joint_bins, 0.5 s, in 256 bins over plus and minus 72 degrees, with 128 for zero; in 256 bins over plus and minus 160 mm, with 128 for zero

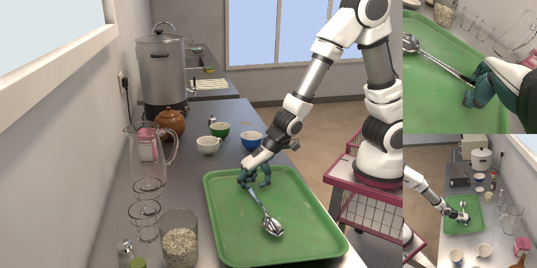R joints 39 16 -1 138 -19 -12 23, 655 -376 8, 7 8 -99, 75 -66 0, 15, tips 18 26 106, 17 68 107, 6 43 74, -10 40 66. Camera 1406 62 595, -69 -60 -41, -64 77 -4

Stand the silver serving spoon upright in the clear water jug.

130 129 129 126 127 129 129 39 128 128 128 128 128 128 128 128 128 128 128 128
